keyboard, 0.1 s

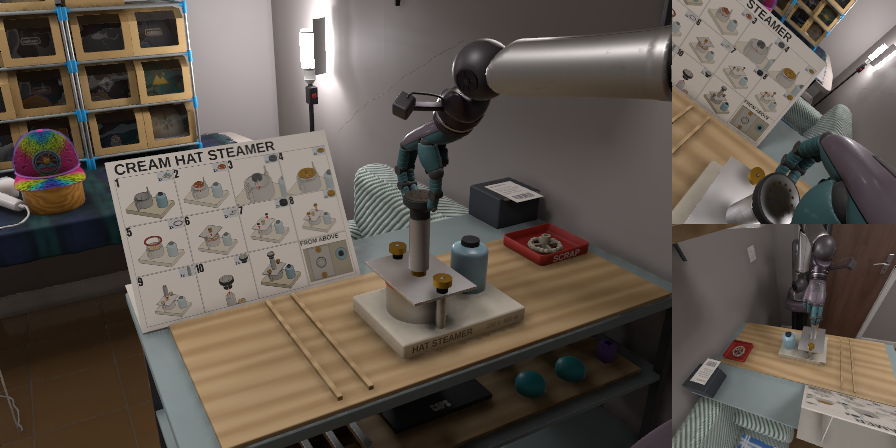R 123 347 897, 1 100 0, -44 0 90, 46, tips 15 15 124, 23 76 125, 6 76 125, -10 43 56, -22 42 51. Base. Camera 586, -1 40 92, 100 2 0

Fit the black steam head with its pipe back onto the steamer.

> f3 x15
